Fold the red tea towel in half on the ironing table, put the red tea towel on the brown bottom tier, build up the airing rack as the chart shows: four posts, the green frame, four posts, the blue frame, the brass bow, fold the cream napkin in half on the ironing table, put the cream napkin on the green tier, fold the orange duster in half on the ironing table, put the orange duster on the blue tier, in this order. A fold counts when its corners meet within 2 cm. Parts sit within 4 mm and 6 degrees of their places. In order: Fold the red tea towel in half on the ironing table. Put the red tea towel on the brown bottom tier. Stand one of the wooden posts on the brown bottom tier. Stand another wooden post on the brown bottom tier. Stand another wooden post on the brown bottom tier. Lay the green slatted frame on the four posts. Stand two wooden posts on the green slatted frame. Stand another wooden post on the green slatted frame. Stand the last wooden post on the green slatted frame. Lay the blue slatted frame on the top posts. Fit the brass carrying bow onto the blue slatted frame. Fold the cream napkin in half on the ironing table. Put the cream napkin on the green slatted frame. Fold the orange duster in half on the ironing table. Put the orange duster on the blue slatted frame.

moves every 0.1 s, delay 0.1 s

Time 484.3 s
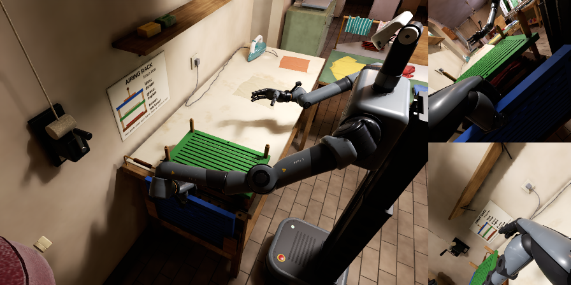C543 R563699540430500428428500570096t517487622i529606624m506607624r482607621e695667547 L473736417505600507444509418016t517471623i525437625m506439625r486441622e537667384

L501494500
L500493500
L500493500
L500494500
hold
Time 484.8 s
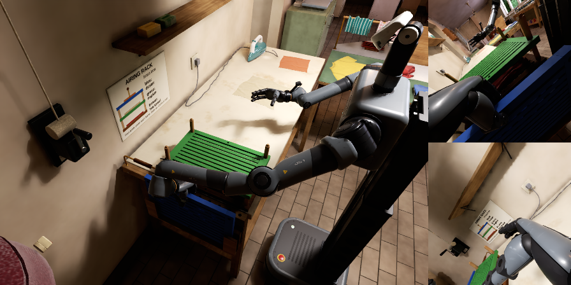C543 R563699540430500428428500570096t517487622i529606624m506607624r482607621e695667547 L473733417505600507444509418016t517471623i525437625m506439625r486441622e537667382

hold
hold
R501498500 L501497501
R501493500e500494500 L501492501e501494498
R501486500e500486500 L501485500e500486499
R501479500e500481500 L500478500e501481498
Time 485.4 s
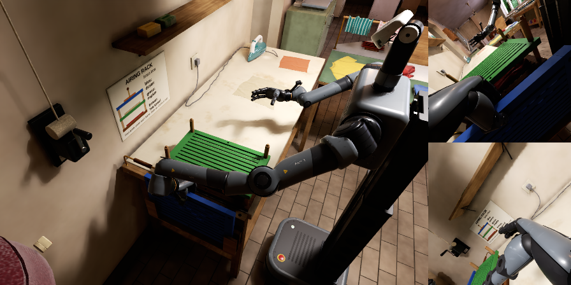C543 R563697540430500428428500570096t517487622i529606624m506607624r482607621e696666547 L473731417505600507444509418016t517471623i525437625m506439625r486441622e538666381

R501477500e501480500 L501475500e501481496
R501480500e501481499 L501477500t504472490m500507497r501508496e501482497
R501482500e500482500 L501480500e501482499
R501482500e500482500 L500481500e500482500
R500482500e500482500 L500481500e500482500
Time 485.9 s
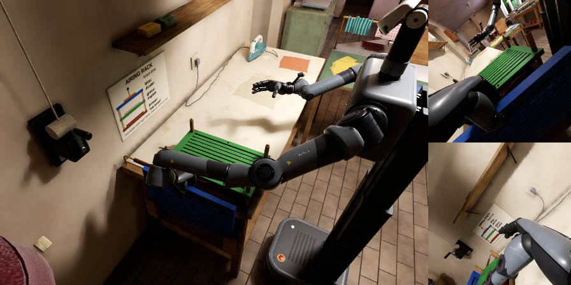C543 R564684540430500428428500570096t517487622i529606624m506607624r482607621e696653547 L473718417505600507444509418016t517471623i525437625m506439625r486441621e538654380

R500482500e500482500 L501481500r500506497e501482499
R501481500e500481500 L501480500e501481499
R501482500e500482500 L500480500e500481500
R501486500e499484500 L500484500e500482502
R501493500e498489499 Le499487504
